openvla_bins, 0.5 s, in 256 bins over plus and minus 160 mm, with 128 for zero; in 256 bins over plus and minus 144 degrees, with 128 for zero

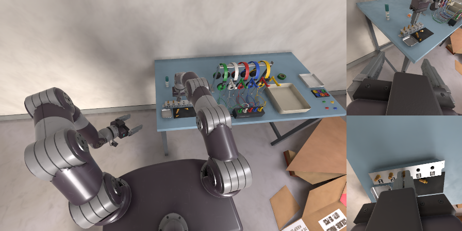R 39 -117 1000, -2 44 90, 100 -8 6, 7. L -226 37 798, 58 -33 74, 75 57 -33, 94. Camera 842, 0 -54 -84

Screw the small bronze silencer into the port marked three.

128 128 129 127 152 177 1 128 128 128 128 128 128 255
